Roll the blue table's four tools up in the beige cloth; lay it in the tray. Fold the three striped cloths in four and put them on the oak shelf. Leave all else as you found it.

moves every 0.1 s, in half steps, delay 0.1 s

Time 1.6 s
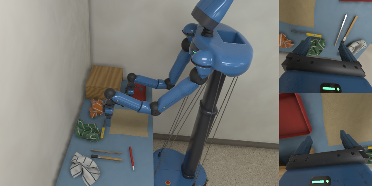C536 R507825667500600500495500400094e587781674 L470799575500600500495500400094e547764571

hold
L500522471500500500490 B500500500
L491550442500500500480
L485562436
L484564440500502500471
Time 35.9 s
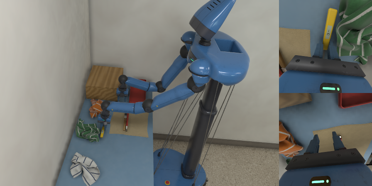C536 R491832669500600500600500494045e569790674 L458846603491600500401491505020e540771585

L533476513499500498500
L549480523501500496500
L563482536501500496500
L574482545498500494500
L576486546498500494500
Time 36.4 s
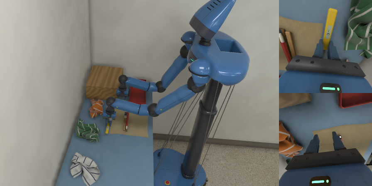C536 R491832669500600500600500494045e569790674 L469840609493600501400493505020e549779585

L573492543501500496500
L567498537501500496500
L562500532501500496500
L557502529501500496500
L552504527499500496500
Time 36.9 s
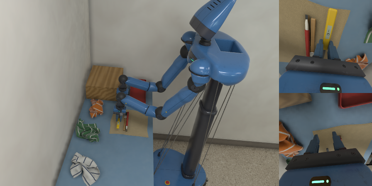C536 R491832669500600500600500494045e569790674 L488838620497600500400497505020e563787587

L542506521499500496500
L532506516
L517508509501500498500
L507512504
L502518501
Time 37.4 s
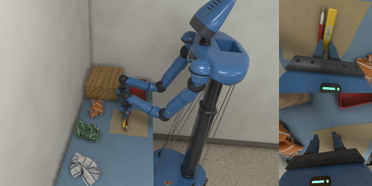C536 R491832669500600500600500494045e569790674 L498840625500600500400500505020e569790588

L502520501
L502512501
hold
hold
L500500500500500500510
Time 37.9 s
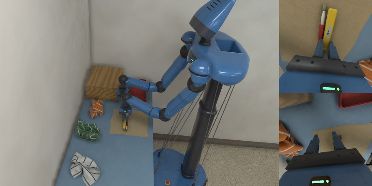C536 R491832669500600500600500494045e569790674 L499844626500600500400500505020e569790588

L500500500500500500508
hold
hold
hold
hold
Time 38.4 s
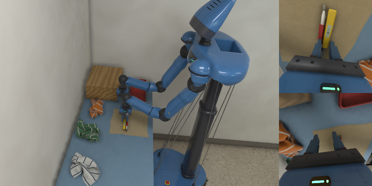C536 R491832669500600500600500494045e569790674 L499844626500600500400500505028e569790588

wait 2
R496502495 L499484498
R490504488 L497472497
R487504483 L495474497
R486506481500500500495 L492482494
R484510473 L480490487
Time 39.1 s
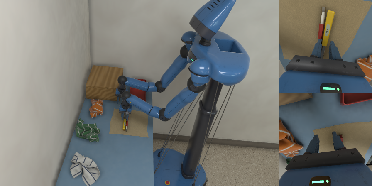C536 R489833666500600500600500494045e567788673 L498839625500600500400500505028e568790588

R480512466500500500490 L465498479500500500503
R476516459 L449502469
R472518456500500500489 L439504464
R476520459 L438504466
R480522466 L446506472
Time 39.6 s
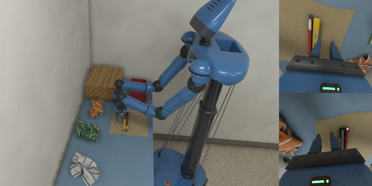C536 R483837657501600500600499494030e561785669 L487839618500600500400500505031e561786587

R486528475 L459516481
R489530484 L469526488
R493532490 L479530492
R493530492 L486532494
R496524495 L493528498
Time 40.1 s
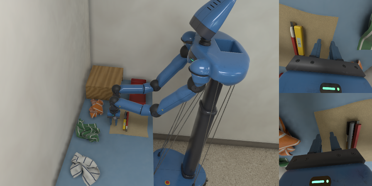C536 R479845651501600500600499494030e557782666 L476845613501600500400501505031e552780587

R499518498 L498518499
R502514501 L500514500
R501512502 L501512502
R500510500 L501508502
R500504500 L500506500
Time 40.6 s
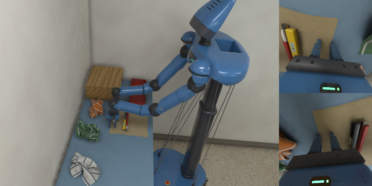C536 R478850650500600500600500494030e556781666 L475850613500600500400500505030e550779587

L502506499500500500497
L502506499500500500490
L502506499499500498497
hold
L500506500499500498509
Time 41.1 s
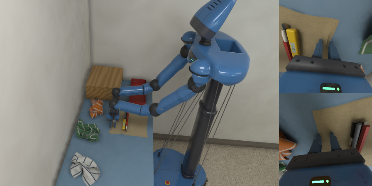C536 R478850650500600500600500494030e556781666 L475850613500600500400500505021e550779587

hold
L502506499500500500500
hold
hold
hold
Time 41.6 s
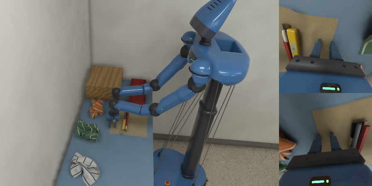C536 R478850650500600500600500494030e556781666 L475850613499600500400499505030e550779587

R502504499500500500494 L504506499499500498495
R504504501500500500490
R504504501 L506506500500500500493
R506504500499500498490 L508506500
R506504500499500498490 L508504498499500498493
R506504500500500500490 L508504498
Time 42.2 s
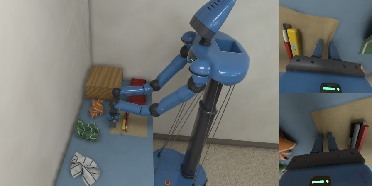C536 R479850650500600500600500494020e557782666 L476850613499600500400499505017e551780587

R506504500 L506504500500500500494
R506504500501500498490 L506504500
R506504500499500498496 L506504498499500498497
R506502500500500500495 L506504498
R506502500 L506504500499500498497
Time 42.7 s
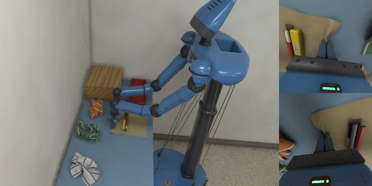C536 R480850650500600500600500494007e558782666 L477850613500600500400500505007e552781587

hold
hold
R502502501 L504504499
hold
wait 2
R502494501501500502500 L506494498501500502500
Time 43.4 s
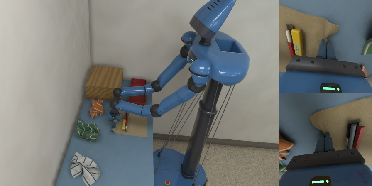C536 R481850650500600500600500494007e559783666 L478850613500600500400500505006e552781587

R502484501501500504500 L508486498502500506500
R504478499500498506500 L510478499500500506500
R508474500500498508500 L513474500500500508500
R513472500501500512500 L515472500500500513500
R515470500501500518500 L518472497501500516500
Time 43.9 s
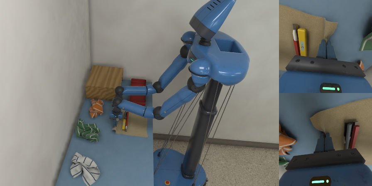C536 R483844650492600501600508495006e565787667 L480845613492600500400492505006e560787585

R520472498502500520500 L520472498502500520500
R524472497502500520500 L525472499500500521500
R529474498501500525500 L529474498500500523500
R531478499500500527500 L530478497502500527500
R533482499502500529500 L533482499502500529500
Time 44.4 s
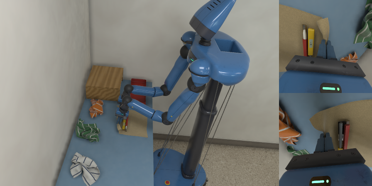C536 R490837650470595501595530495006e583795670 L487837612470596502405470505006e577795580

R535486498502500529500 L535486498503500530500
R535492498502500527500 L535492498502500529500
R533496499501500525500 L533496499501500525500
R531500499501500525500 L529500498501500525500
R529502500500500523500 L527502498500500523500
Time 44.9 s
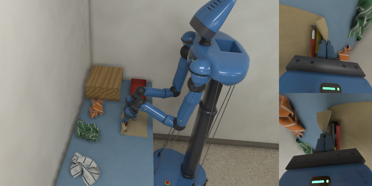C536 R498835649449586503586551496006e600799673 L496835612449586503414449504006e594798574

R516502499500500515500 L518502499500500515500
hold
hold
hold
R500500500
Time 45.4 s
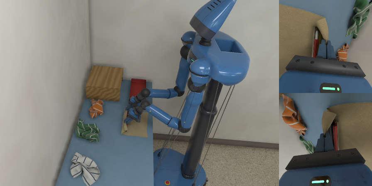C536 R501835649441581503581559496006e609799677 L499835612441581503419441504006e602799570

hold
hold
hold
hold
hold
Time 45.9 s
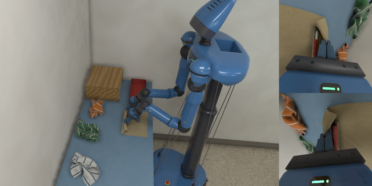C536 R501835649441581503581559496006e609799677 L499835612441581503419441504006e602799570

hold
hold
R510504499502500506500 L510502499500500506500
R520506498501500512500 L518506499501500512500
R523508500500500515500 L522510498502500514500
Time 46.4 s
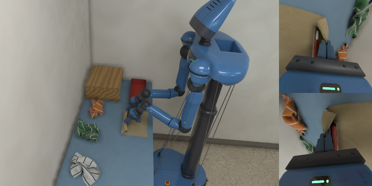C536 R503836649438578503578562496006e613799678 L501836612438578503422438504006e605799568

R521510500500500515500 L520510498500500513500
R518514499501500512500 L518512499499500511500
R515516500500500508500 L516516499501500510500
R513518500500500508500 L513520500501500510500
R511520501500500508500 L510520499500500508500
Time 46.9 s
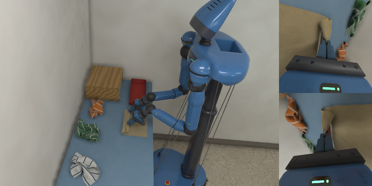C536 R507839649431572504572570496006e619799682 L505840611430572504428430504006e611799564

R506512500
R504502499501500502500 L504502499501500502500
R502500499
hold
hold
hold
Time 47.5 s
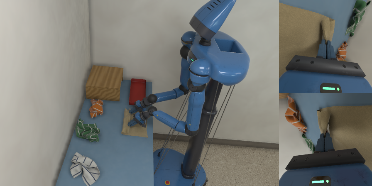C536 R509842649428569504569572497006e622798683 L506842611428569504431428504006e614798562

hold
R502506501 L504506499
R506514500 L506514500
R508518500 L508518500
R508516500 L508516500
hold
